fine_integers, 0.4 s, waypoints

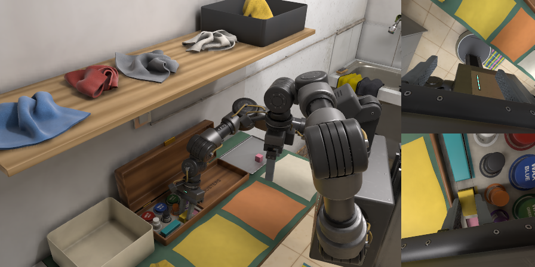R 597 11 41, 9 24 -97, 93 -37 0, 26. L 274 156 455, 0 0 -100, 1 -100 0, 110. Base. Camera 188 1019 1060, 28 -81 -52, -94 -33 0
59689,1095,4055,-24679,-16672,-3205,2642,27443,15634,45456,31384,83,-13,11000,0,0,0

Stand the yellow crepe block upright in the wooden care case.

59642,1094,3367,-24680,-16666,-3212,4142,27445,15637,45452,31386,81,-14,11000,0,4,-1
